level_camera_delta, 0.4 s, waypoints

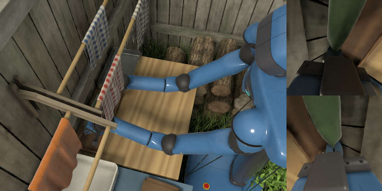R -295 1319 848, -62 77 18, -74 -64 22, 8. L -364 1318 613, -62 77 17, 74 64 -21, 7. Base. Camera 1423, -4 85 53, 100 5 0

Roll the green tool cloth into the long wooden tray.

R495500501500500500499 L496501501500500500498 B500500500
